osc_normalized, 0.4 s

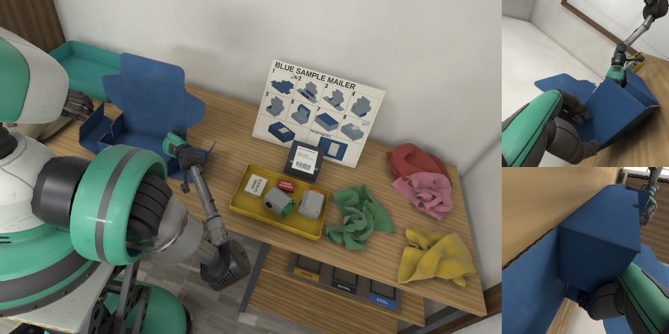R 534 -128 40, 86 -8 -50, 6 100 -5, 0, tips 16 42 123, 21 56 125, 4 55 125, -12 55 121, -27 54 109. L 521 205 92, 30 -69 -66, 5 70 -71, 35, tips 15 -22 125, 21 -72 125, 4 -71 125, -13 -73 122, -28 -75 109. Base. Camera -229 -397 854, 67 1 -75, 17 -98 14

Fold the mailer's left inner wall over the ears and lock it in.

[0.000, 0.000, 0.000, 0.000, 0.000, 0.000, 1.00, 0.000, 0.000, 0.000, 0.000, 0.000, 0.000, 0.000, 0.000, 0.000, 0.000, 0.000, 0.000, 0.000, 0.000, 0.000, -0.012, -0.172, -0.098, -0.025, -0.017, 0.028, 0.27, 0.000, 0.000, 0.000, 0.000, 0.000, 0.000, 0.000, 0.000, 0.000, 0.000, 0.000, 0.000, 0.000, 0.000, 0.000, 0.000, 0.000, 0.000]
